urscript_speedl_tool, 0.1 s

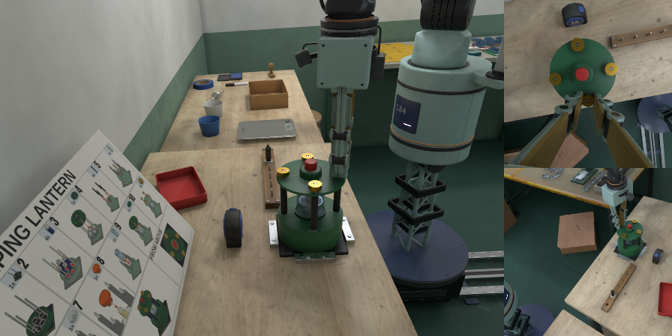R 151 347 617, 0 100 0, 31 0 95, 23. Base. Camera 525, -3 49 87, 100 6 0

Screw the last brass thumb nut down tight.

speedl(in_tool([0.000, 0.000, 0.000, 0.00, 0.00, 1.56]), a=5)
rq_move(255)
set_base([0.000, 0.000, 0.00])
